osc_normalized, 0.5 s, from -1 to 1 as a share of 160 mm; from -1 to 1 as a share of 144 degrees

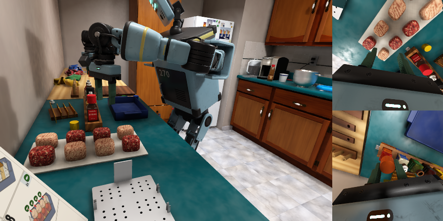R 445 -349 196, 1 -2 -100, -33 95 -2, 36. L 583 212 192, 0 -1 -100, 26 -97 1, 58. Base. Camera 826 826 378, -62 -72 -32, -77 63 7

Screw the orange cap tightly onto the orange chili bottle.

[0.006, -0.078, -0.058, 0.002, 0.000, 0.005, 0.45, 0.000, 0.000, 0.000, 0.000, 0.000, 0.000, -0.06, 0.000, 0.000, 0.000]
